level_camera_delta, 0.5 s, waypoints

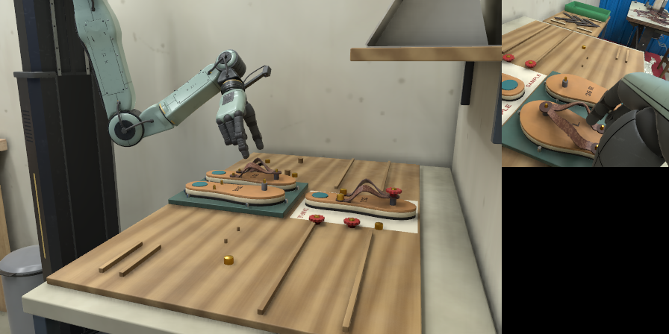R 2 236 1125, 37 92 -13, -35 1 -94, 58, tips 20 3 149, 20 109 150, 8 52 88, -13 49 78. Base. Camera 343, 0 25 97, 100 0 0

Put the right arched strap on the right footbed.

R505530558497499495500t500500500i500501500m500500501r500499501 B500500500
